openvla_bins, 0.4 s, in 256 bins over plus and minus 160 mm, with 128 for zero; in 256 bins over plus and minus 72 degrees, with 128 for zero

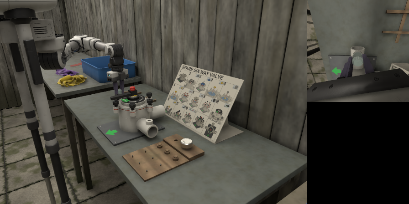R -186 -55 1268, 3 93 36, 68 -29 68, 28. Base. Camera 1310, -3 -93 -37

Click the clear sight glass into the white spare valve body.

135 135 119 128 128 128 43 128 128 128
